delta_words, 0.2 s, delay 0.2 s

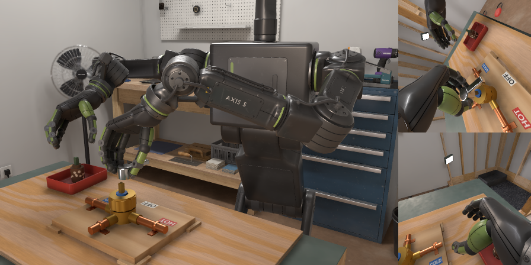R -298 241 842, 16 77 -62, -97 0 -25, 66, tips 15 6 124, 21 88 126, 4 87 125, -13 88 122, -27 90 109. L -148 264 704, -20 94 -27, 80 0 -60, 25, tips 15 -28 124, 21 -69 125, 4 -67 126, -12 -63 122, -28 -65 109. Base. Camera 405, 0 26 97, 100 1 0

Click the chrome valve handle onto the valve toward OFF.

R left 1 tipaway 0 open 1t500499499m500500501r500501500l500500500 L left 8 down 5 tipaway 0 close 15t502483495i499513497m501504499r500500500l500500500 B500500500
